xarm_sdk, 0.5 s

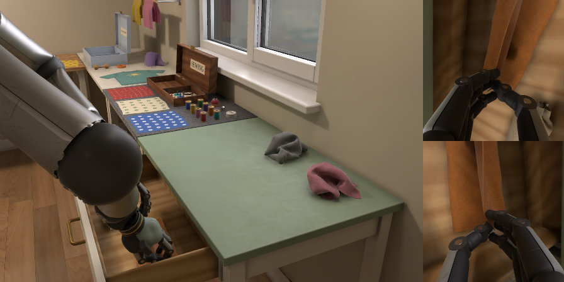R 433 -141 691, 45 18 -87, 89 -10 44, 0, tips 0 -8 146, 23 -4 145, 0 8 148, -23 -3 145. L 442 76 698, 44 -18 -88, -90 -9 -43, 0, tips 0 6 145, 23 2 145, 0 -9 149, -23 1 145. Base. Camera 235 -896 1327, 37 84 -39, 91 -41 -1
right.set_servo_cartesian([432.5, -140.6, 691.2, 153.3, -11.8, 89.8])
right.set_gripper_position(0)
right.move_thumb(0.0, -8.4, 145.8)
right.move_index(23.0, -3.7, 144.9)
right.move_middle(0.0, 7.9, 148.4)
right.move_ring(-23.0, -3.4, 144.7)
left.set_servo_cartesian([441.8, 76.0, 698.1, -154.0, -11.6, -89.9])
left.set_gripper_position(0)
left.move_thumb(0.0, 5.7, 145.0)
left.move_index(23.0, 1.7, 144.9)
left.move_middle(0.0, -9.3, 149.3)
left.move_ring(-23.0, 1.2, 144.8)
base.move(0.0, 0.0, 0.0)

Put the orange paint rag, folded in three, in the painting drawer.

right.set_servo_cartesian([415.5, -137.7, 673.6, 152.1, -10.3, 90.0])
right.move_thumb(0.0, 2.2, 140.9)
right.move_index(23.0, -4.3, 144.6)
right.move_middle(0.0, -1.8, 144.7)
right.move_ring(-23.0, -3.2, 145.0)
left.set_servo_cartesian([424.0, 79.4, 673.0, -152.8, -10.5, -89.6])
left.move_thumb(0.0, -2.3, 141.3)
left.move_index(23.0, 1.5, 144.9)
left.move_middle(0.0, 2.2, 144.6)
left.move_ring(-23.0, 0.7, 144.9)
base.move(0.0, 0.1, 0.0)
